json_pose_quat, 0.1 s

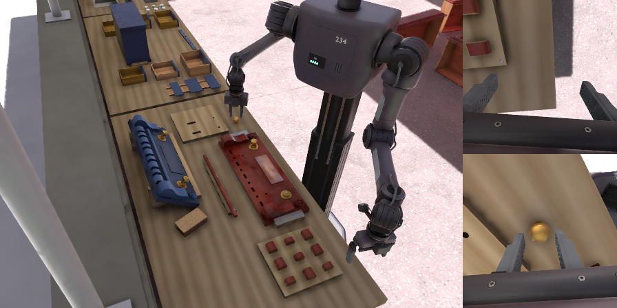R 31 -447 52, -1 1 -100, -50 87 1, 40. L 416 378 98, 0 0 -100, -77 64 0, 110. Base. Camera 1194 425 1137, -58 -45 -68, -62 79 1
{"right": {"position": [0.031, -0.447, 0.052], "rotation": [0.002, 0.260, -0.966, -0.004], "gripper": 0.040}, "left": {"position": [0.416, 0.378, 0.098], "rotation": [0.001, 0.423, -0.906, 0.001], "gripper": 0.110}, "base": [0.000, 0.000, 0.000]}

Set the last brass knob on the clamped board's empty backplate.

{"right": {"position": [0.031, -0.447, 0.046], "rotation": [0.002, 0.258, -0.966, -0.003]}, "left": {"position": [0.416, 0.379, 0.098]}}
